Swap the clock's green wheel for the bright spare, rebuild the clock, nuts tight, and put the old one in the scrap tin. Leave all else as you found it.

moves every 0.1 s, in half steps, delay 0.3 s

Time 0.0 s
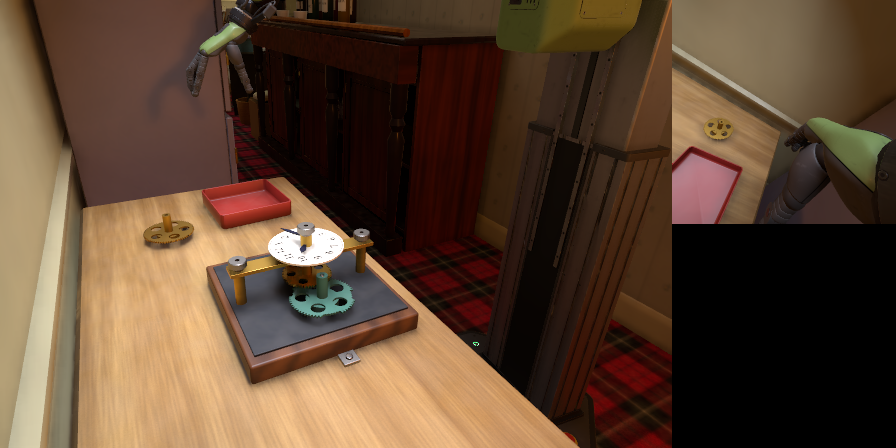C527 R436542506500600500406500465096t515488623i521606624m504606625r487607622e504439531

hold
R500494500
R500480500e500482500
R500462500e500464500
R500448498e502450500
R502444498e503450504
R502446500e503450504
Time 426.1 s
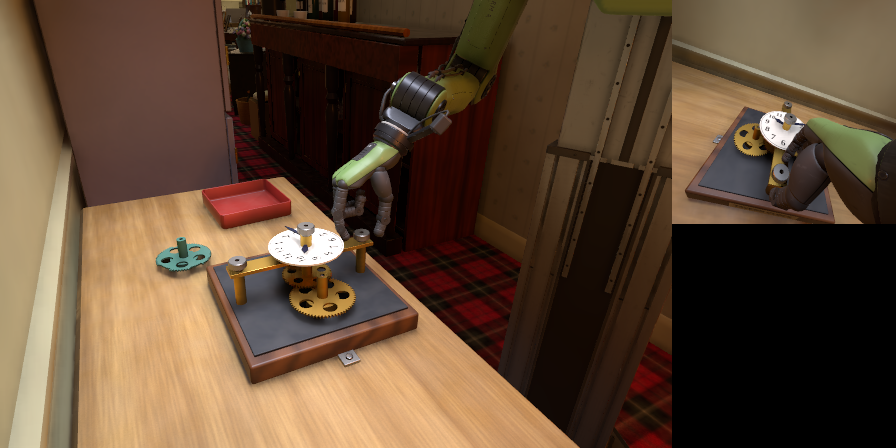C527 R509578406506597478403500475025t514519624i515574625m506544572r490540564e566531488

R500482500500502500500
R500478500500504500500
R500480500
R500486498
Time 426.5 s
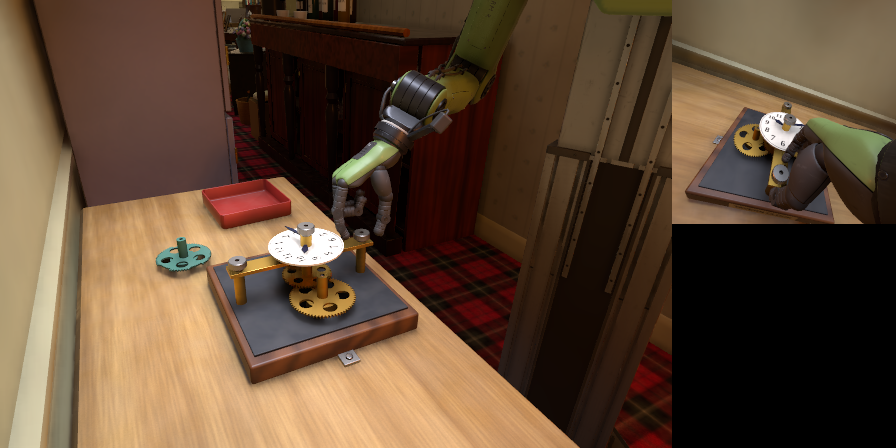C527 R509577406506597478403500475025t514519624i515574625m506543574r490540566e566531488

hold
hold
hold
Rt501499501i500502501m500500501
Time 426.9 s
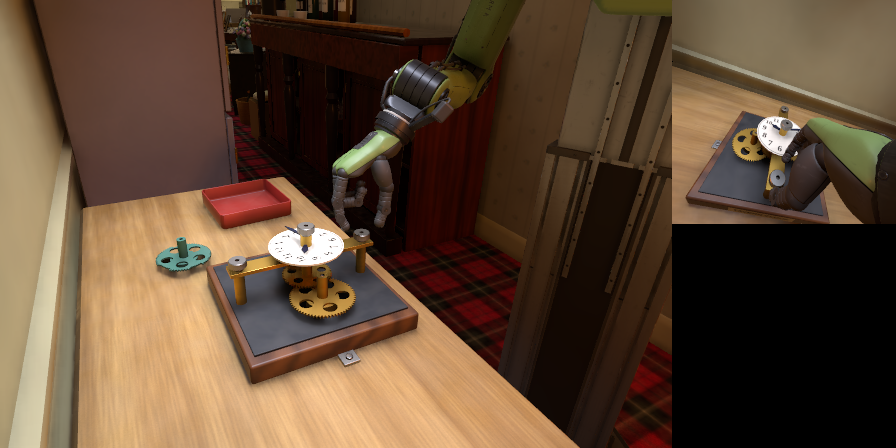C527 R509573406505597478403500477025t514519624i515574625m506543574r490540566e565531489

Rt500493502i501510502m499501512
Rt500482501i504520501m499512532
Rt500474499i504523499m498540547
Rt501476497i506521497m500559538
Ri505513497m501546519
Rt500493498m502528502
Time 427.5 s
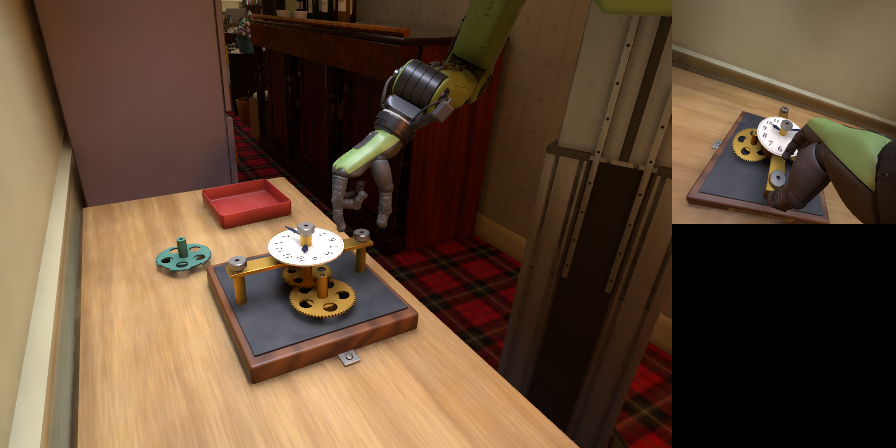C527 R509573406505597478403500477037t514512626i517584627m505544587r490540566e565531489

Rm501511499
hold
hold
hold
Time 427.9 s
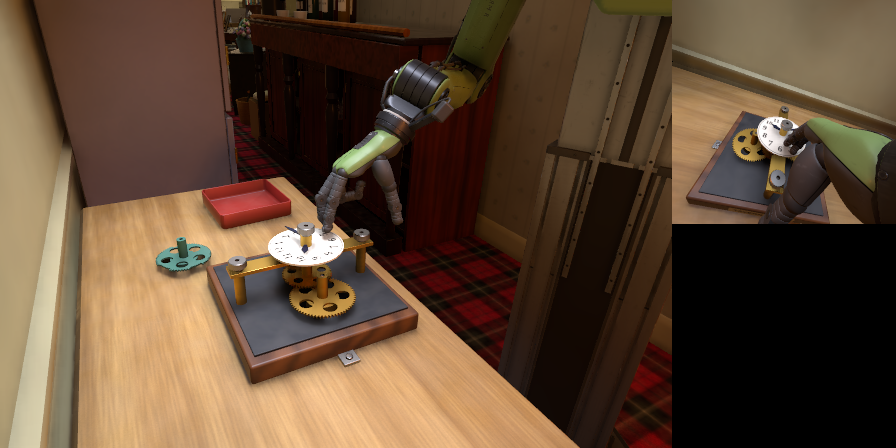C527 R509573406505597478403500477096t515489623i523605624m506600625r490540566e565531489

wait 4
R500498500t500502501i500499501m500498501
R498488502500504500500t500515501i500486501m500490500
R492478503500508500500t500517501i500484501m500487500
R473478505502512500500m500488500
R454488510504516502500t500511500i500489500m500488500
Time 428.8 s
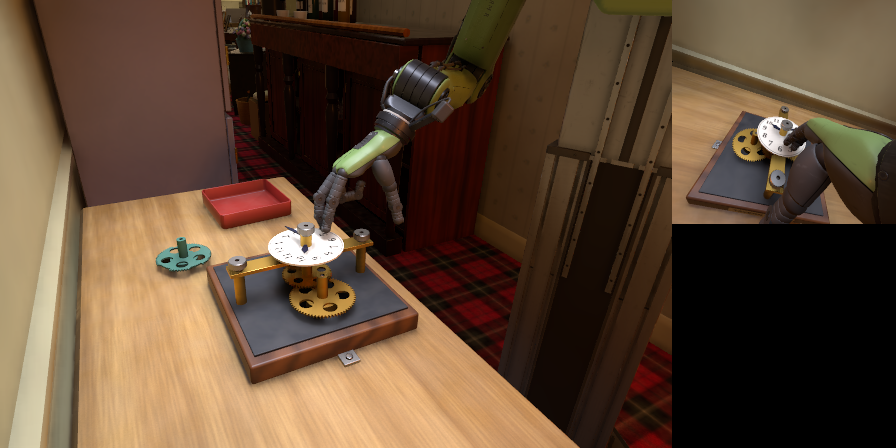C527 R509573406505597478403500477096t515488623i523606624m506606625r490540566e565531489

R431498515506522503500t500514500i500487500m500488500
R415506519508526503500t500514500i500487500m500488500
R402512522510530503500t500511500i500488500m500488500
R396516523510530501500t500509500i500489500m500488500
